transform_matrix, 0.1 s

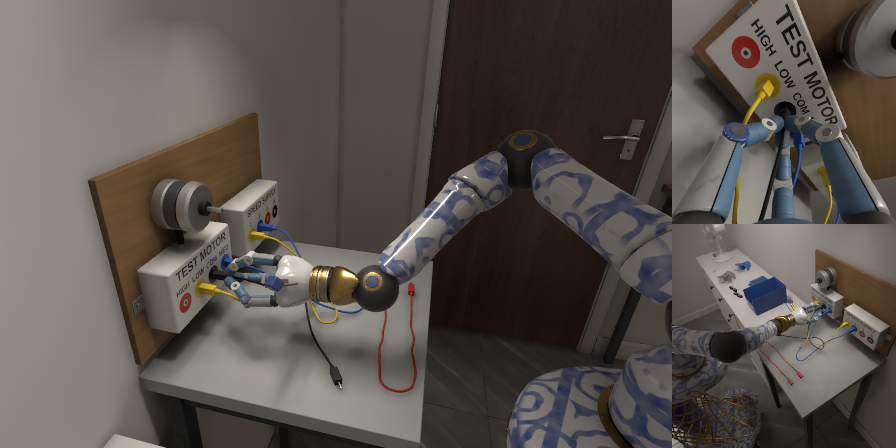R 694 130 113, 93 35 -9, 35 -80 49, 2, tips 0 -9 146, 7 4 147, -9 3 146. Camera 206 517 505, 52 -74 -43, -81 -58 2
matrix: -0.098 0.353 0.930 0.694 0.487 -0.799 0.354 0.130 0.868 0.487 -0.094 0.113; gripper: 0.002; thumb: 0.000 -0.009 0.146; index: 0.007 0.004 0.147; middle: -0.009 0.003 0.146

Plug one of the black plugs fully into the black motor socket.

matrix: -0.103 0.356 0.929 0.713 0.486 -0.796 0.359 0.139 0.868 0.489 -0.092 0.112; gripper: 0.008; thumb: 0.000 0.007 0.137; index: -0.013 -0.007 0.133; middle: 0.012 -0.007 0.133
